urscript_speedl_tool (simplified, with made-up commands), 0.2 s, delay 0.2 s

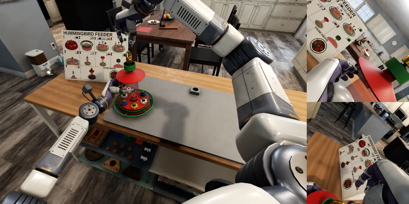R -106 212 564, -14 99 10, -80 -17 57, 18, tips 15 24 124, 16 70 125, 6 43 74, -10 41 66, -21 39 60. L -114 392 539, 91 0 42, 42 0 -91, 84, tips 15 2 125, 21 -97 126, 4 -96 125, -12 -97 122, -28 -97 106. Base. Head -33 44. Camera 547, 0 69 72, 100 0 0

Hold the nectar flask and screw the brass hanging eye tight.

right: speedl(in_tool([0.000, 0.000, 0.000, 0.00, 0.00, 0.00]), a=5)
right: rq_move(208)
right: set_thumb([0.000, 0.000, 0.000])
right: set_index([0.000, 0.000, 0.000])
right: set_middle([0.000, 0.000, 0.000])
right: set_ring([0.000, 0.000, 0.000])
right: set_little([0.000, 0.000, 0.000])
left: speedl(in_tool([0.000, 0.000, 0.000, 0.00, 0.00, 0.00]), a=5)
left: rq_move(31)
left: set_thumb([0.000, 0.000, 0.000])
left: set_index([0.000, 0.000, 0.000])
left: set_middle([0.000, 0.000, 0.000])
left: set_ring([0.000, 0.000, 0.000])
left: set_little([0.000, 0.000, 0.000])
set_base([0.000, 0.000, 0.00])
set_head([0.00, 0.00])
